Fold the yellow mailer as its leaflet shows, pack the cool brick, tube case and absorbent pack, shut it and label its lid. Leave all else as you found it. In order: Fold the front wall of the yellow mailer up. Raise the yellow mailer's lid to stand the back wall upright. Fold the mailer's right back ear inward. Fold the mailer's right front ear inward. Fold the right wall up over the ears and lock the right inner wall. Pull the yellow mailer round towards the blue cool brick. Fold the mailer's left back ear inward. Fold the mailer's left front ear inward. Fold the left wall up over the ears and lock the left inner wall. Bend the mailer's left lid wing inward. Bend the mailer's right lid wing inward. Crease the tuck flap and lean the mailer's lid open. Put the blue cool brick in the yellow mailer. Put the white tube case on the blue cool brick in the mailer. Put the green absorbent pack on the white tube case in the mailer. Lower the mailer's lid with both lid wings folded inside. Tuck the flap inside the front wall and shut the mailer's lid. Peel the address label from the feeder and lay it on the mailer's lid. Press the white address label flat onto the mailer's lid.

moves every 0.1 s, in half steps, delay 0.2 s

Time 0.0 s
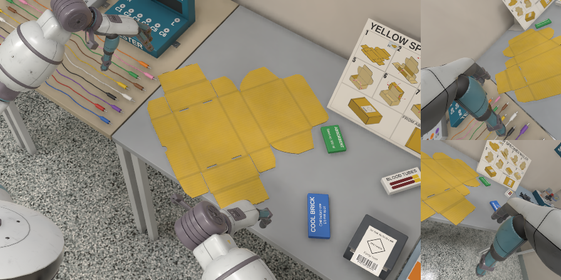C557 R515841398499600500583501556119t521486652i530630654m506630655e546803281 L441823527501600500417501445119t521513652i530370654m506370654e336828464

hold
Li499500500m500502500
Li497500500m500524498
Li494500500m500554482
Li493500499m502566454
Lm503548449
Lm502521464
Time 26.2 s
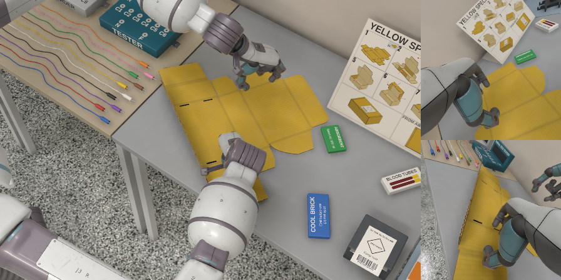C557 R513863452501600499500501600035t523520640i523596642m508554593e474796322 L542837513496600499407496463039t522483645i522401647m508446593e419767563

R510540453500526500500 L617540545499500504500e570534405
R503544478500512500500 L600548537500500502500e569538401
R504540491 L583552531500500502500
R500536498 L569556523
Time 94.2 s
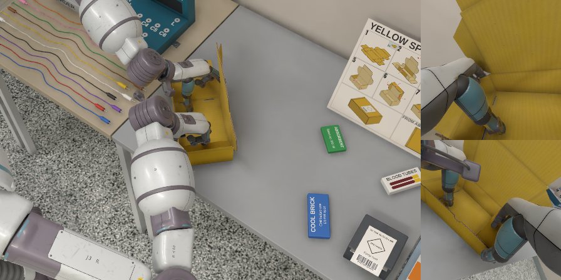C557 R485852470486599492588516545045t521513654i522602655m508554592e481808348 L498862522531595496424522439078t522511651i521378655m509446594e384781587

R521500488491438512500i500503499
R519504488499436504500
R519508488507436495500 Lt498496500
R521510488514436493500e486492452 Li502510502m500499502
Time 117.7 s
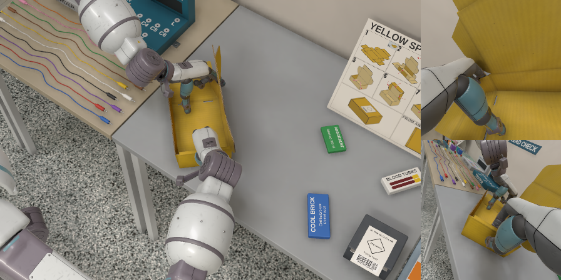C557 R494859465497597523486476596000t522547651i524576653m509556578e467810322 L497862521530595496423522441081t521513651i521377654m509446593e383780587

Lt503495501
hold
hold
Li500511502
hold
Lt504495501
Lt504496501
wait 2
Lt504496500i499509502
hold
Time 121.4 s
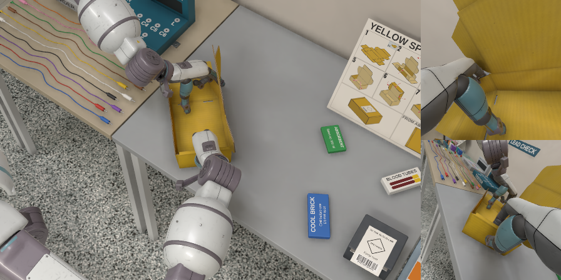C557 R494860464499597525486475596000t524550651i524578654m509557575e466810320 L496862521529596496422522441080t522512651i522377654m508445592e384780587

R504566499
hold
Lm500499503
hold
hold
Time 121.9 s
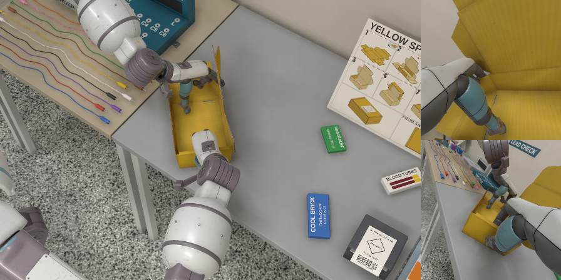C557 R494861465500597526485474596000t524550651i524577653m509557575e466811320 L496862521529596497422522441079t523511651i522377654m508446593e384780587

hold
R502548511490500508500t499502500i500497500m500500502
R500530518486500507500t500501500i500499500m500500501
R500518518487500505500t500499500i500501500m500500501
R501506513487500503500e518486520 Lm500498501
R503498507487500503500t501502499i500502500 Lt504496501i500511502
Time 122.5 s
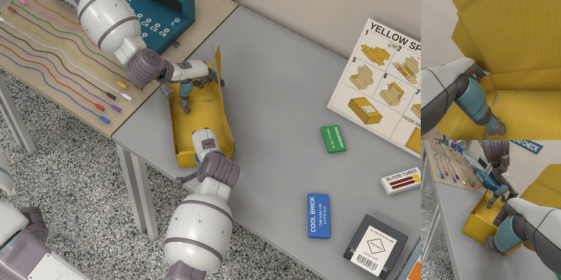C557 R494861466499598521486479597002t523545652i524577654m509557574e468810323 L497862521529596497422522441080t522512651i521377654m509446594e383780587

R505494505487500501500t501502499m500500502
R503496505t501502499i500501500
Li500510502
hold
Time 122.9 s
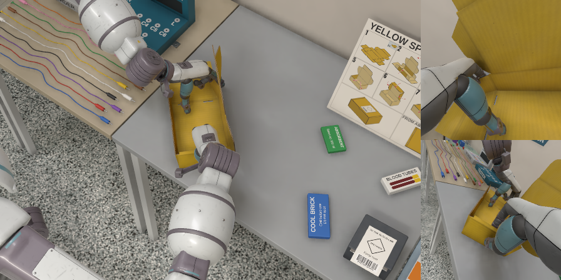C557 R494859466498599514486486598005t523543652i523581654m509557577e471807325 L497862521529596497422522441080t522513651i522379655m509446593e383780587

Rt500504498i500499499
Ri500498499
Rt499499500i499502500m500499504
Rt499505499i501493499m499497514
Rt500514496i502484496m499498510
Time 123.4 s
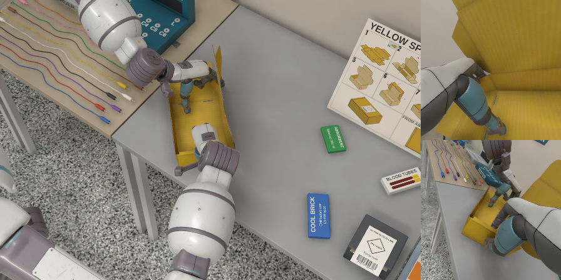C557 R494859466498599514486486598006t523543651i523582654m509557577e471807325 L497862521529596496422522441079t522512651i522379655m509446593e383780587

Rt502522493i504476493m500500502
Ri503482494m500500496
Rt502522492i502486495m500500496
Rm500500496
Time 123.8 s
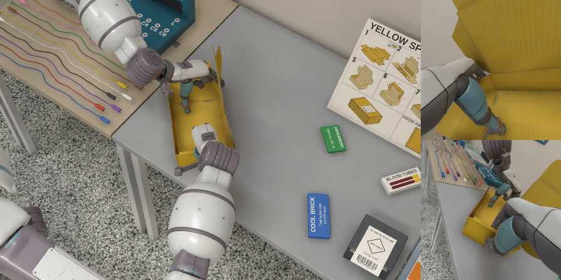C557 R494859466498599514486486598000t523547651i525572652m509555586e471807325 L497862521529596496422521441079t522512651i522379655m509446593e383780587

R503502505502498502500t502521492i502486495m500500496
R503502505505498503500m500501497
R503504505510500502500m500501498
R503504505510500502500
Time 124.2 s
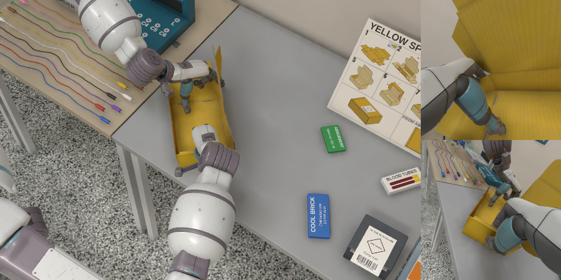C557 R494859465498599514485486598000t523548651i524572652m509554581e470807325 L497862521529596496422521441079t522512651i522379655m509446593e383780587

R503504505510500502500
R503504505510500502500
R503504505510500502500
R503504505506500501500
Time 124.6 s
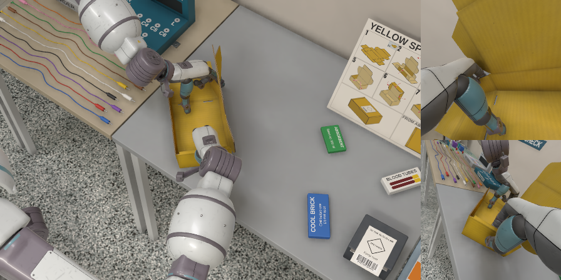C557 R494859465497598520486480597000t523548651i524572652m509556579e469808323 L497862521529596496422521441079t522512651i522379655m509446593e383780587

hold
hold
hold
R502504498512500503500t503517494i502487496m500500499
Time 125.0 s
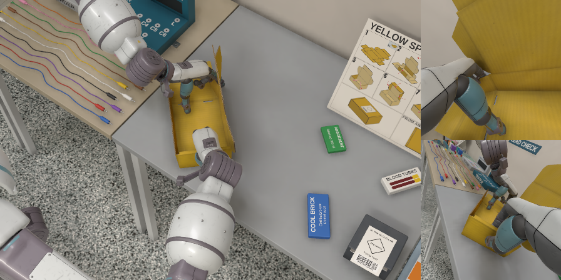C557 R494859465496597523486476596000t523548651i524573653m509556579e468809321 L497862521529596496422522441079t522512651i522379655m509446593e383780587

R504506491524500503500t502514495i501491497
R505508489530500505500t502511496i501493497
R504508493524500503500t502508497i501493497
R504510499506500501500t502506498
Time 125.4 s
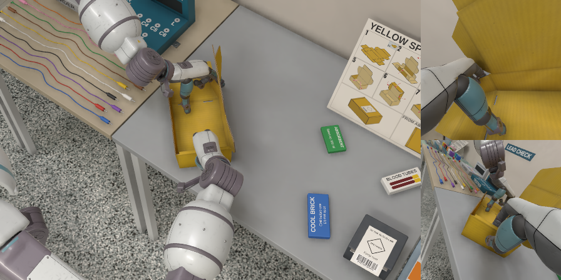C557 R494859464495594535486465593000t523550651i524576654m509556578e463812317 L497863521529596496422521441079t522512651i522379655m509446593e383780587

R503514503488500499500t502504499i501492498
R505520505478500499500t502503500e526478520
R505530505476500499500e528480523
R505538505480500498500 Lm499498502
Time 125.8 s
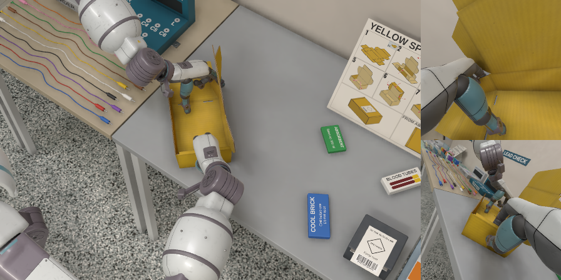C557 R494860464495594533486467593000t523551650i524577654m509556578e464812318 L497863521529596496422521441079t522512651i522379655m509446593e383780587

R503546503484500500500t499504499i501492498
R504552501
R504558501 Li499510502m500498502
R504562501
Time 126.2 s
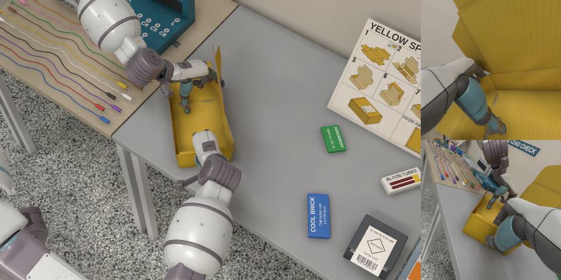C557 R494861464498597525486475596000t524551651i524576654m509556576e467809320 L496863521529596496422521441079t523512651i523379655m508446593e384780587

R504564501
Li498510502
hold
hold
